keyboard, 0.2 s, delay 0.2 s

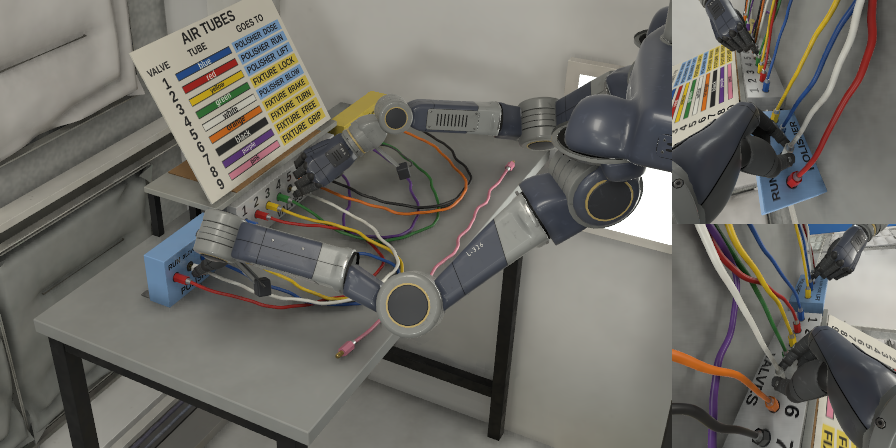R -80 878 1586, -61 69 40, -55 0 -84, 2, tips 16 35 125, 16 58 125, 7 45 63, -10 43 56, -22 42 51. L -241 878 1312, -59 75 31, -45 1 -89, 1, tips 14 -35 125, 15 -58 126, 6 -45 62, -11 -43 56, -22 -42 51. Base. Camera 933, -1 52 86, 100 1 0

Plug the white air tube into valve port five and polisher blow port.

R> a6 w4 x2 thumb 1 6 -4 index 1 -6 -4 L> a6 r1 w3 x1 thumb 0 -6 -3 index 2 5 -4
